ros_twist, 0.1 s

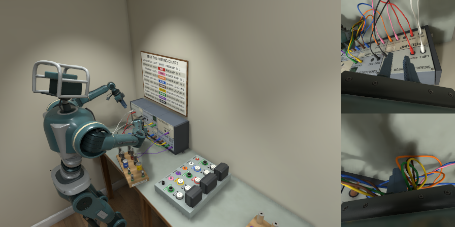R 553 115 841, 28 25 -93, -66 75 0, 0. L 573 350 1059, 34 -27 -90, 62 79 -1, 25. Base. Camera -252 -1101 1779, 61 66 -44, 72 -69 -2

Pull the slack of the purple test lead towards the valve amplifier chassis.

right_twist: {linear: {x: -0.054, y: -0.050, z: 0.091}, angular: {x: 0.00, y: 0.00, z: 0.00}}
right_gripper: {position: 0.000}
left_twist: {linear: {x: 0.000, y: 0.000, z: 0.000}, angular: {x: 0.00, y: 0.00, z: 0.00}}
left_gripper: {position: 0.025}
cmd_vel: {linear: {x: 0.000, y: 0.000}, angular: {z: 0.00}}
